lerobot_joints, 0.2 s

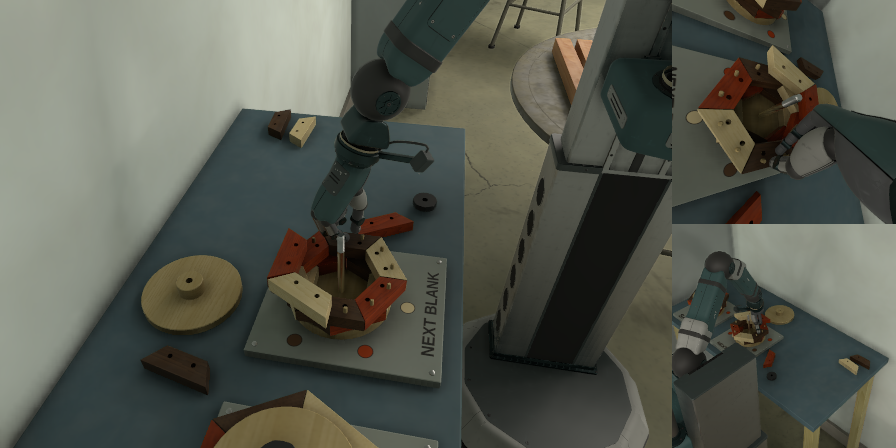R joints 67 44 100 17 -23, 272 -497 98, -32 16 -93, 63 -69 -34, 0, tips 15 37 124, 16 58 126, 6 44 74. Torso joints 759. Base. Camera 849 -402 631, -73 -15 -66, -19 98 -1
{"j1.pos": 67.0, "j2.pos": 44.5, "j3.pos": 99.8, "j4.pos": 17.3, "j5.pos": -23.0, "grip.pos": 0, "thumb_x.pos": 14.8, "thumb_y.pos": 37.0, "thumb_z.pos": 124.1, "index_x.pos": 15.7, "index_y.pos": 57.9, "index_z.pos": 126.0, "middle_x.pos": 6.2, "middle_y.pos": 43.7, "middle_z.pos": 73.9, "t1.pos": 758.7, "forward.pos": 0.0, "left.pos": 0.0, "turn_left.pos": 0.0}

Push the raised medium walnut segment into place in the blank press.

{"j1.pos": 67.1, "j2.pos": 42.9, "j3.pos": 100.1, "j4.pos": 18.7, "j5.pos": -23.1, "grip.pos": 2, "thumb_x.pos": 14.9, "thumb_y.pos": 37.6, "thumb_z.pos": 124.0, "index_x.pos": 14.4, "index_y.pos": 65.1, "index_z.pos": 127.2, "middle_x.pos": 6.2, "middle_y.pos": 43.7, "middle_z.pos": 74.0, "t1.pos": 758.8, "forward.pos": 0.1, "left.pos": 0.0, "turn_left.pos": 0.0}
